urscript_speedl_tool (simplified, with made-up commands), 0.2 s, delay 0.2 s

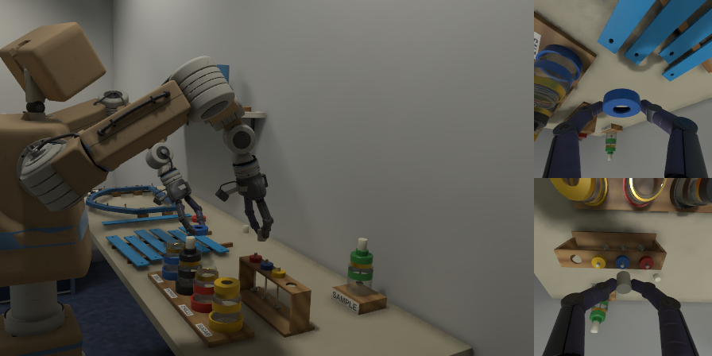R 2 336 1131, 26 96 14, -49 0 87, 15, tips 0 -15 144, 0 16 145. L -184 409 1390, 51 85 -15, 27 0 96, 48, tips 0 31 145, 0 -34 146. Base. Camera 527, 1 18 98, 100 -4 0

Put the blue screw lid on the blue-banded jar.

right: speedl(in_tool([0.001, -0.002, 0.000, 0.00, 0.00, 0.00]), a=5)
right: rq_move(254)
right: set_thumb([0.000, 0.000, 0.000])
right: set_index([0.000, 0.000, 0.000])
left: speedl(in_tool([-0.004, -0.217, -0.053, 0.00, 0.00, 0.00]), a=5)
left: rq_move(188)
left: set_thumb([0.000, 0.000, 0.000])
left: set_index([0.000, 0.000, 0.000])
set_base([0.000, 0.000, 0.00])
